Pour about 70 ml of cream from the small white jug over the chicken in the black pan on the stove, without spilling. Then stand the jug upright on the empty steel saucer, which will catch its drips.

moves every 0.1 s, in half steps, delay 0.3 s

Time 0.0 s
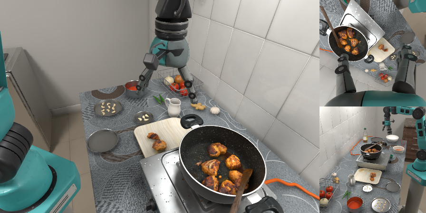C538 R508556339499600500406499535106t500436622i519562623m500562623r481562623

hold
R505502504501504498500t500503500i500496500m500496500r500496500
R510506512500510496500t500505502i500497501m500497501r500497501
R520512523503520490500t500518505i500491503m500491503r500491503
R529520536504532487500t500501499i500499499m500499499r500499499
R540528551509546482500t500508502i500496501m500496501r500496501
R550534567513556478500t500493497i500504498m500504498r500504498
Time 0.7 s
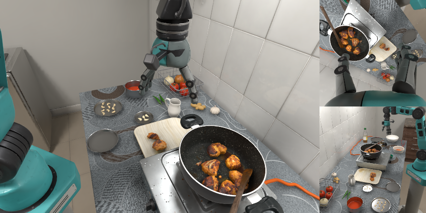C538 R509557340502600500408501540105t500440623i519559624m500559624r481559624

R554536576519564476500t500495498i500503499m500503499r500503499
R554538582523566476500
R551538583527566477500
R546540585532566480500
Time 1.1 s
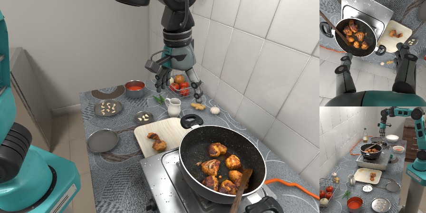C538 R518563352516599504428509569099t500444624i519557624m500557624r481557624

R542540583536564482500
R537540585539564484500
R532542585543562485500
R528544585546560489500
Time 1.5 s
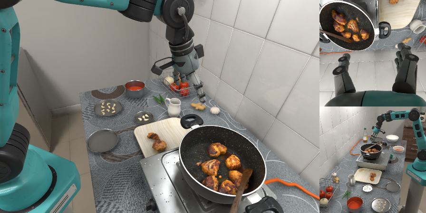C538 R529571369534593511469500595103t500441622i519559624m500559624r481559624

R524544583548556492500
R520546583552554494500
R514546580555554498500
R508550580555552500500
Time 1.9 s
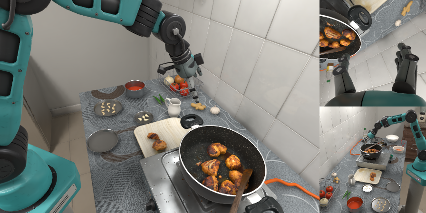C538 R536580387549585520511472595104t500440622i519559623m500559623r481559623

R503552577557548501500
R501554576558546504500
R496554572561544507500
R489558573564542511500
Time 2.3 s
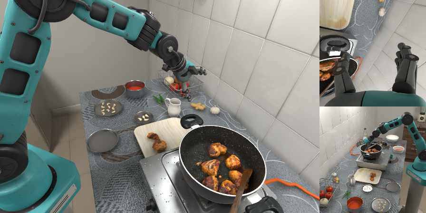C538 R538590404559575530542440567104t500440622i519559623m500559623r481559623

R483560567565540514500
R480560564564538515500
R476564559565534518500
R470566557564532520500
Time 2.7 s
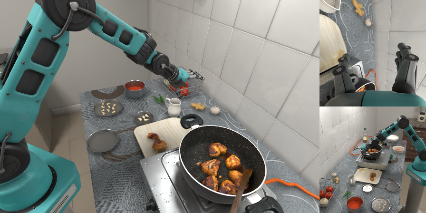C538 R537601420566564540561424520104t500440622i519559623m500559623r481559623

R465568550564528524500
R459568547565526527500
R457570539566524530500
R451572536565522532500
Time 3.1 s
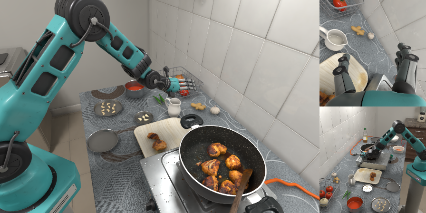C538 R531615432569553550570435471104t500440622i519559623m500559623r481559623

R453566528557518530500
R458558522549514528500
R469542514536508522500
R479528507524506514500
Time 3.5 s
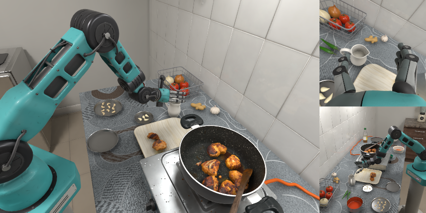C538 R522629440568543560573473437104t500440622i519559623m500559623r481559623

R488514503512504508500
R495506502
R500500500502500501500
R500500500
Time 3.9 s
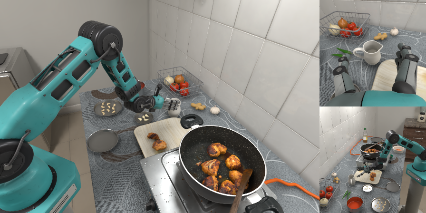C538 R515637443566537565570499429104t500440622i519559623m500559623r481559623

hold
hold
R500506500t500503500i500497500m500497500r500497500
R499514502t500504500i500496500m500496500r500496500
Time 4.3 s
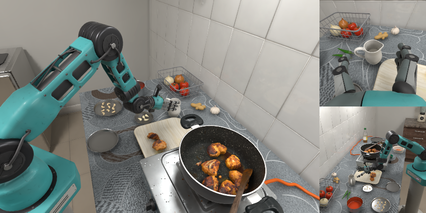C538 R515637443566537565570500429104t500440622i519559623m500559623r481559623

R501530507i500496500m500496500r500496500
R505546512500502500500t500503499i500496499m500496499r500496499
R515556519i500496499m500496499r500496499
R523556527t500502500i500497500m500497500r500497500
R528548529t500503500i500498500m500498500r500498500
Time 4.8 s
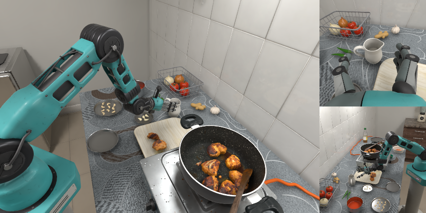C538 R515640443566537565570500429096t500444622i519555624m500555624r481555624

R528536529t500502501i500497501m500497501r500497501
R526524524t500511502i500493501m500493501r500493501
R522516519t500502500i500500499m500500499r500500499
R519510516t500505500i500498500m500498500r500498500
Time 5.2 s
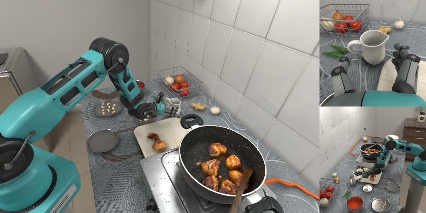C538 R519651448567537565570500428090t500446622i519551623m500551623r481551623

R514508513t500497499i500503500m500503500r500503500
R507506508t500497499
Ri500502500m500502500r500502500
hold
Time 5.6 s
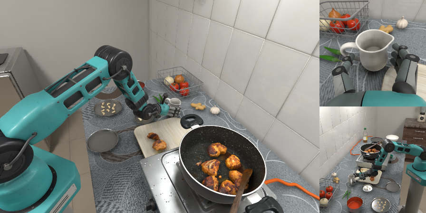C538 R524655453567537565569500428082t500451623i519548623m500548623r481548623

hold
Rt500503500i500499500m500499500r500499500
Rt500506500i500496500m500496500r500496500
Rt500505500
Ri500496500m500496500r500496500
Ri500496500m500496500r500496500
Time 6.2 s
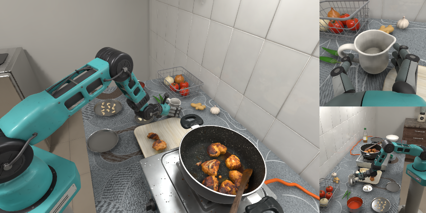C538 R525656454567537565570500428085t500450622i519549623m500549623r481549623

Rt500502500i500496500m500496500r500496500
Rt500502500i500496500m500496500r500496500
Rt500503500i500496500m500496500r500496500
Rt500503500i500496500m500496500r500501500
Rt500504500i500496500m500495500r500501500
Rt500504500i500496500m500501500
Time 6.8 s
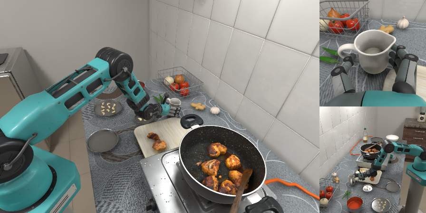C538 R525656454567537565570500428073t500455622i519542623m500542623r481543623

Rt500504500i500495500m500501500
Ri500495500
Rt500503500i500501500
Rt500503500i500501500
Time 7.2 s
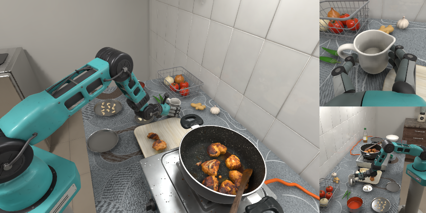C538 R525656454567537565570500428068t500458622i519538623m500541623r481543623

hold
Rt500502500
Rt500502500
Rt500498500
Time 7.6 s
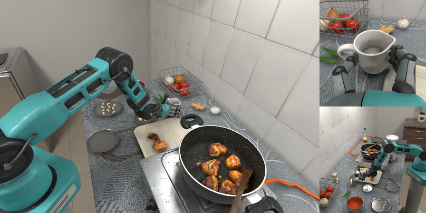C538 R525656454567537565570500428066t500461622i519538623m500541623r481543623

Rt500511499i500493500m500493500r500493500
Rt500526495i500485499m500485500r500485500
Rt500536489i500480497m500479498r500479499
Ri500481497
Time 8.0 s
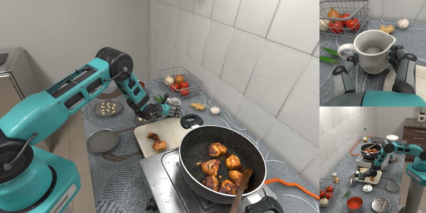C538 R525656454567537565570500428066t500461622i519538623m500542623r481543623

Rt500537487i500478495m500477496r500478497
Rm500477497
Ri500478496
hold
R500498500
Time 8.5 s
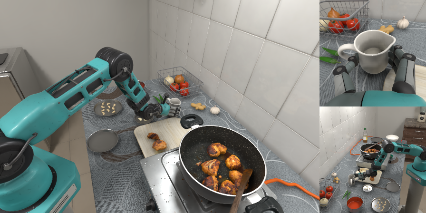C538 R525656454567537565570500428060t500465622i519535623m500539623r481540623

R500488500
R501472498500502500500
R502444496
R501422494500504500500
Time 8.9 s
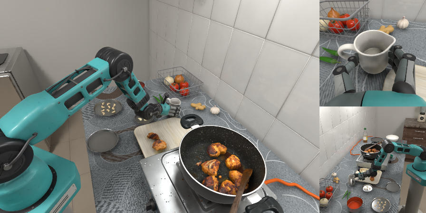C538 R525656454567538564570500428060t500465622i519535623m500539623r481540623

R504400487500506500500
R506390478500508500500
R510386465501510498500
R512390457501510498500
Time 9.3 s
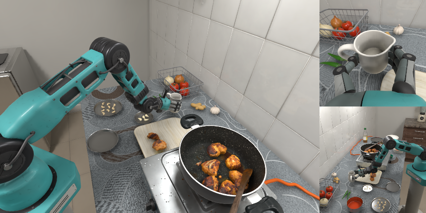C538 R525644453568538563568500427060t500464622i519535623m500539623r481540623

R515398447500512500500
R517404437500516500500
R518412426500518500500
R522422417500518500500
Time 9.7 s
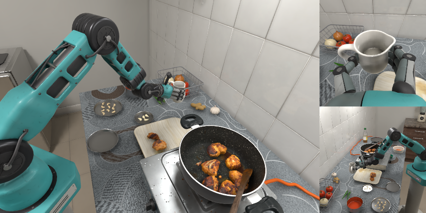C538 R528621445572537558563500422060t500464622i519535623m500539623r481540623

R524434409502518501500
R528444402504520502500
R529456396508522506500
R529466394514524509500
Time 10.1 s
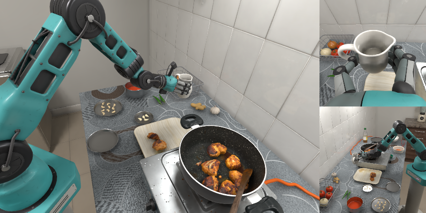C538 R532604429579537549553500415060t500464622i519535623m500539623r481540623

R530478392521524512500
R529486390525524512500
R530492388530524512500
R529498390530522512500
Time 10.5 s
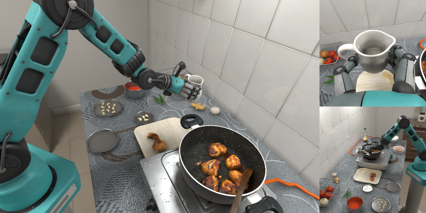C538 R538595408584538539538509408060t500464622i519535623m500539623r481540623

R531504391526522510500
R529506396523522507500
R524508409518520504500
R520510423512518503500
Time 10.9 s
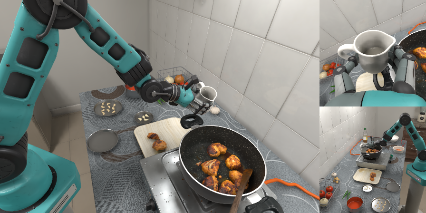C538 R545595384586539532521531407060t500464622i519535623m500539623r481540623

R515506447505512503500
R510504467502508501500
R504500482
R501500494
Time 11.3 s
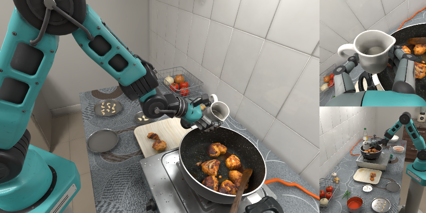C538 R550596366589539525507542409060t500465622i519535623m500539623r481540623

hold
hold
hold
hold
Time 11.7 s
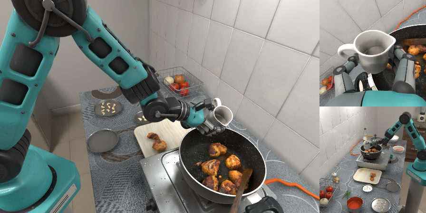C538 R551597363589539523505542409060t500465622i519535623m500539623r481540623

R499500502509500500500
R498502504517500502500
R498504504524500505500
R497504505529500505500
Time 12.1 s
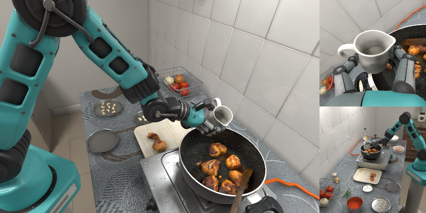C538 R551597363589539523505542409060t500465622i519535623m500539623r481540623

R498504504530500506500
R498504504530500506500
R499504502531500504500
R498504504531498504500
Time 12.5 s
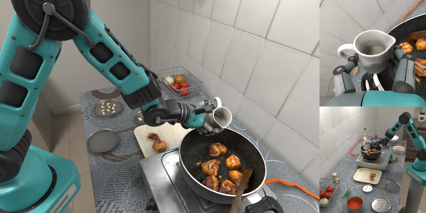C538 R550598364588537530503558418060t500465622i519535623m500539623r481540623

R498500499532498507500
R499494497532500507500
R499488497535500506500
R501486498535500506500
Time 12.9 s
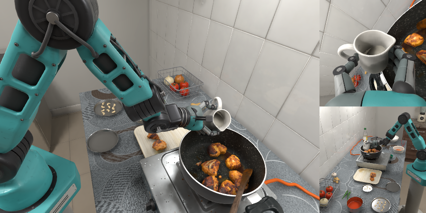C538 R550599365586533538501575433060t500465622i519535623m500539623r481540623

R501484494533500505500
R500484496530498506500
R500486496527498504500
R502488496521500503500
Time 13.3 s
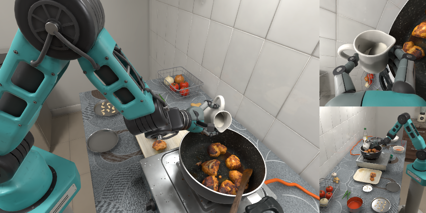C538 R550596365585528545496588453060t500465622i519535623m500539623r481540623

R502492496516500503500
R501492498516500503500
R500494496513500502500
R499494497511500501500
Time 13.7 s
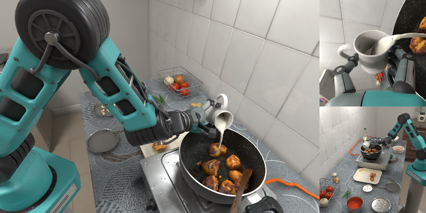C538 R550594364584522549493595469060t500465622i519535623m500539623r481540623

R501496498509500500500
R501496498508500502500
R501496498508500502500
R501496498506500501500
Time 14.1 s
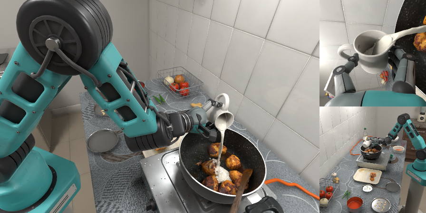C538 R550592363584519551491597478060t500465622i519535623m500539623r481540623

R501498498506500501500
hold
R500498500504500500500
R500496500504500500500
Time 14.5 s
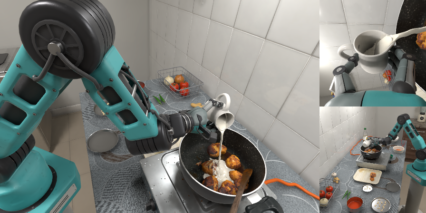C538 R551592363584517552491598483060t500465622i519535623m500539623r481540623

hold
R499498497502500501500
hold
R500498500
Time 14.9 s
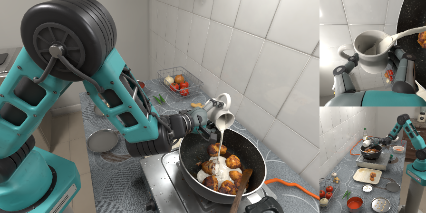C538 R551591363584516553490598486060t500465622i519535623m500539623r481540623

hold
hold
hold
R500500500
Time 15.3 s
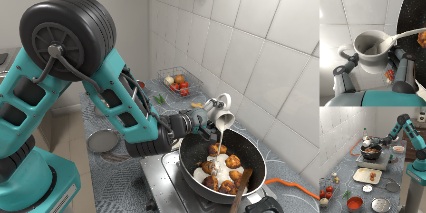C538 R551591363583516553490598486060t500465622i519535623m500539623r481540623

R499504502492500498500
R498508504482500496500
R498510508471500495500
R498514508465500494500
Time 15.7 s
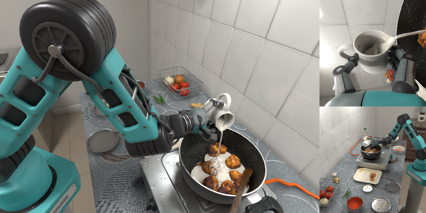C538 R551592363583516553490598486060t500465622i519535623m500539623r481540623

R497516510461500492500
R499518506461500492500
R499518506461500492500
R498516504461500492500
